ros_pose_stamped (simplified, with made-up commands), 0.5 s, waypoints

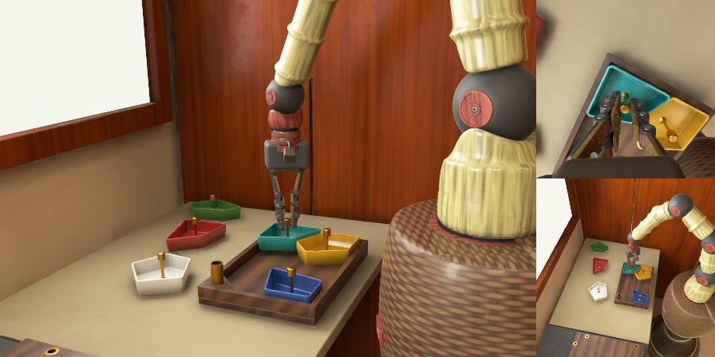R 358 -359 86, 0 0 -100, -99 -14 0, 14. Base. Camera 333 893 517, 5 -96 -26, -100 -5 -3
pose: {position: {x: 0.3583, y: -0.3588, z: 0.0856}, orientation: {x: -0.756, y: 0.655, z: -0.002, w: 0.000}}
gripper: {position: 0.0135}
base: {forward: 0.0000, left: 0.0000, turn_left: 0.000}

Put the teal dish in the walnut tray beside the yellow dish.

pose: {position: {x: 0.3580, y: -0.3587, z: 0.0761}, orientation: {x: -0.756, y: 0.655, z: -0.003, w: 0.000}}
gripper: {position: 0.0537}
base: {forward: 0.0000, left: 0.0001, turn_left: 0.000}
